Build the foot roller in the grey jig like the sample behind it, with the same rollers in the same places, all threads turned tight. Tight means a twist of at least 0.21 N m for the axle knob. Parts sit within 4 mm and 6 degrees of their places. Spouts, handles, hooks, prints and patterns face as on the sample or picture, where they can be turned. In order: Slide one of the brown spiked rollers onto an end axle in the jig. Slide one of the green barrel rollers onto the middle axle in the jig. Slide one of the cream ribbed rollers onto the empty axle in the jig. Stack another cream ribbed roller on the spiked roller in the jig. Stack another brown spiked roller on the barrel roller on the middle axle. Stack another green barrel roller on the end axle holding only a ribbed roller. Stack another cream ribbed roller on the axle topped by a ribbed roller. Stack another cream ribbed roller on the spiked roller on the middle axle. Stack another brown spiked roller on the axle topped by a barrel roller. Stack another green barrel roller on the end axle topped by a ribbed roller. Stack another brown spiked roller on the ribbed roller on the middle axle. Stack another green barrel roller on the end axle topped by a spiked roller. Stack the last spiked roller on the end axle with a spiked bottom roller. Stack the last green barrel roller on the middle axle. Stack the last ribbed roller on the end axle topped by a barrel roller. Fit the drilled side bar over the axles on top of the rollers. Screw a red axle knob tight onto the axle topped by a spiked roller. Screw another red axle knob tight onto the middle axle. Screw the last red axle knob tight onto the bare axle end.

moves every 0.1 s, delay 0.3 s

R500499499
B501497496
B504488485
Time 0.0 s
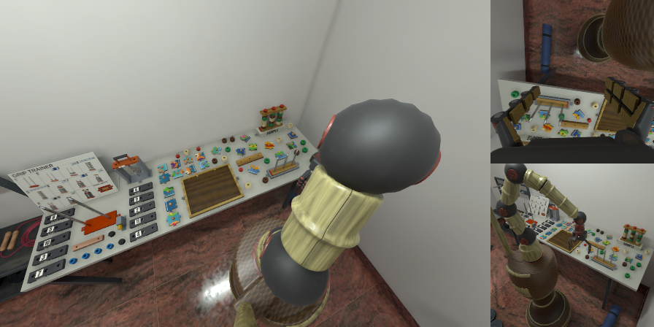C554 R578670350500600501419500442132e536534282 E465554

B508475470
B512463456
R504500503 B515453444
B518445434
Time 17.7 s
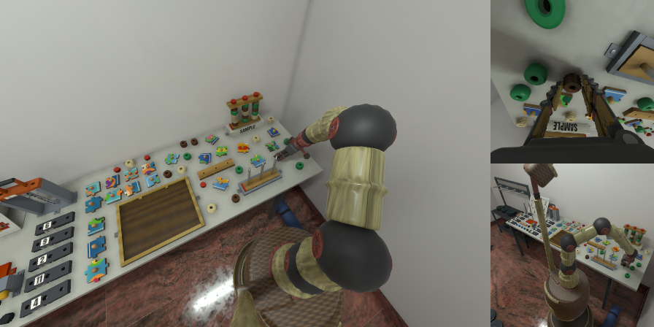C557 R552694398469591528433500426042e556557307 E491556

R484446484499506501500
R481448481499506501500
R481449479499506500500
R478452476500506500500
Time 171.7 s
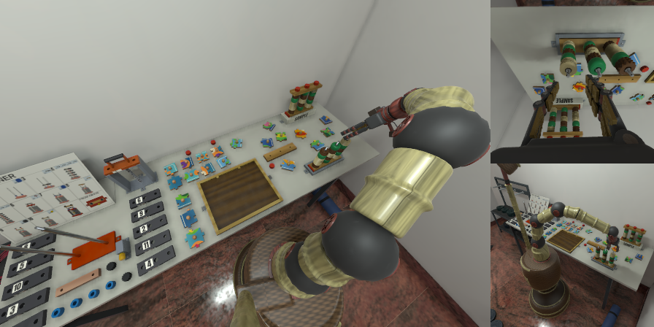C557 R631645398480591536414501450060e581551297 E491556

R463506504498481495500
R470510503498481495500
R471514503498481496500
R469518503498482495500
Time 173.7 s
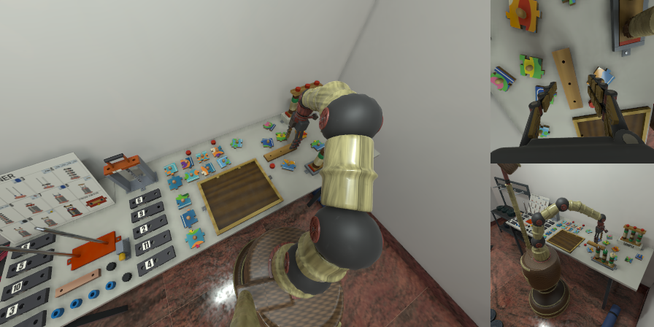C557 R563676408495600502531503405070e553557315 E491556

R492503501500496499500
R496500499500498500500
R499499499
hold
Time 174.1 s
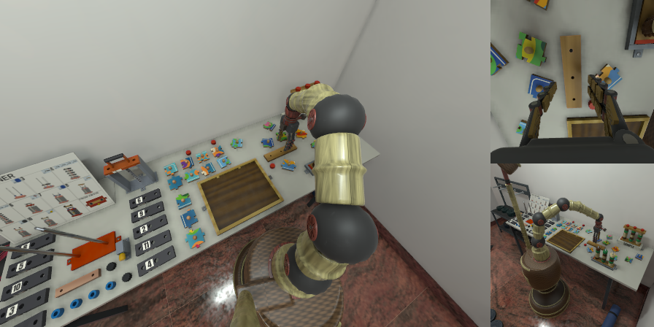C557 R555681409500600500546500411070e549559318 E491556

hold
hold
hold
R501499500
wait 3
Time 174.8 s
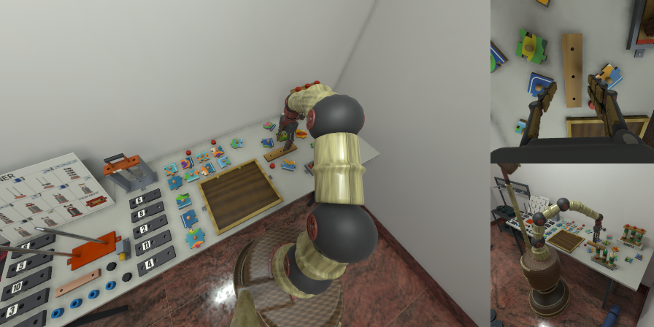C557 R554681410500600500547500412070e548560319 E491556

R500508498
R500519497
R500530497
R500531499501501499500
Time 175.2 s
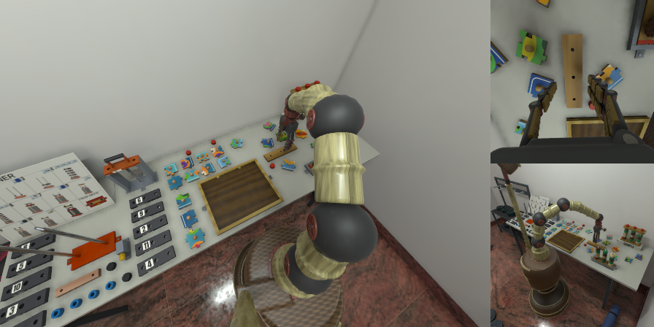C557 R554681410500600500547500412070e548560319 E491556

R500526498
R500516498500500500472
R500508499
R500505499
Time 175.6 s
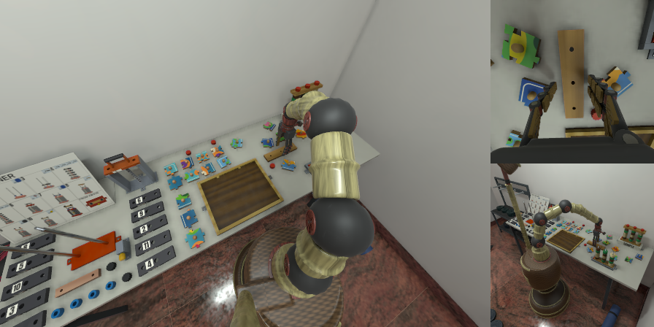C557 R554694409500600500546500411070e548565322 E491556

R500501499501500500500
hold
hold
hold
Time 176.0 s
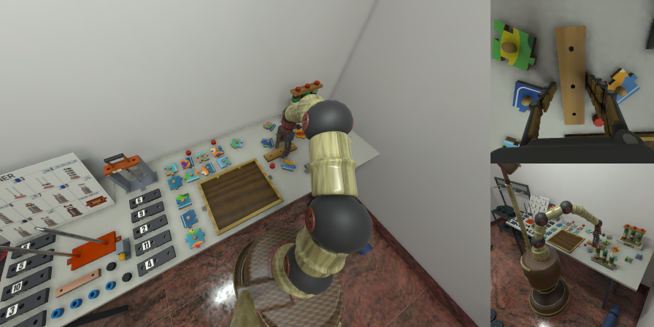C557 R555698409500600500547500412070e549567324 E491556

hold
Re499510501
hold
hold
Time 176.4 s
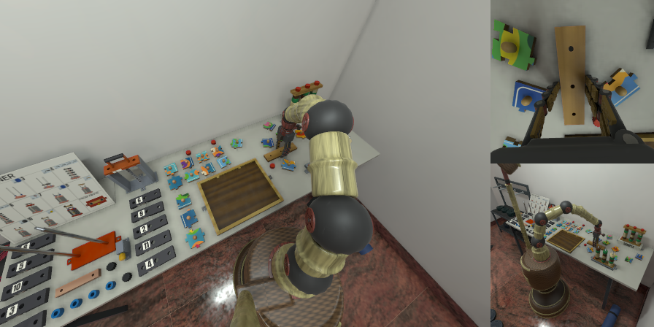C557 R555698409500600500547500411053e549567324 E491556

hold
R500486499
R502473499
R507458498
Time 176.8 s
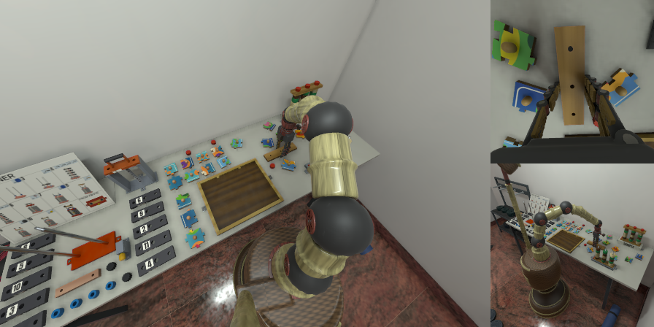C557 R555698409500600500547500412051e549568324 E491556

R514453496
R523454494
R531458493
R536462491
